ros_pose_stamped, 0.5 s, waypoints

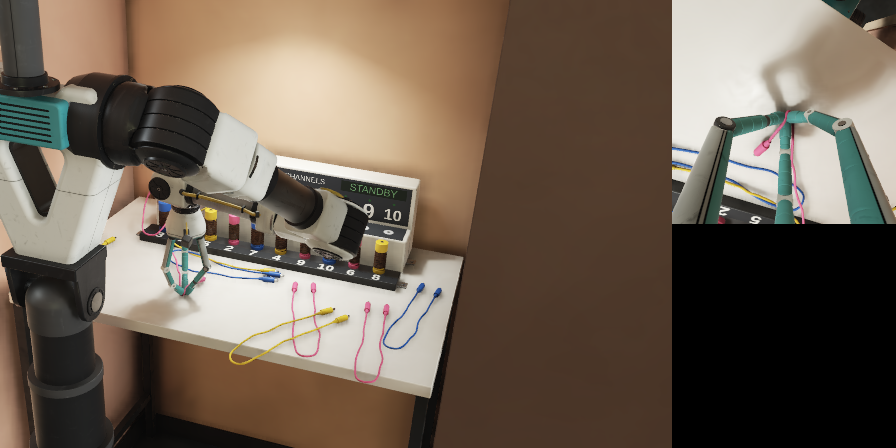R 405 -37 17, 5 3 -100, 6 100 4, 0, tips 0 -3 201, 5 6 201, -5 5 201. Base. Camera -886 -646 864, 88 19 -43, 25 -97 8
pose: {position: {x: 0.4050, y: -0.0369, z: 0.0171}, orientation: {x: 0.031, y: 0.999, z: 0.017, w: 0.024}}
gripper: {position: 0.0000}
thumb: {thumb_x: 0.0000, thumb_y: -0.0031, thumb_z: 0.2007}
index: {index_x: 0.0047, index_y: 0.0055, index_z: 0.2009}
middle: {middle_x: -0.0045, middle_y: 0.0046, middle_z: 0.2009}
base: {forward: 0.0000, left: 0.0000, turn_left: 0.000}

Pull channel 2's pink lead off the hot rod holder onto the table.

pose: {position: {x: 0.4068, y: -0.0403, z: 0.0149}, orientation: {x: 0.032, y: 0.999, z: 0.015, w: 0.022}}
gripper: {position: 0.0085}
thumb: {thumb_x: 0.0000, thumb_y: -0.0107, thumb_z: 0.1997}
index: {index_x: 0.0092, index_y: 0.0049, index_z: 0.1998}
middle: {middle_x: -0.0090, middle_y: 0.0057, middle_z: 0.2001}
base: {forward: 0.0000, left: -0.0001, turn_left: 0.000}
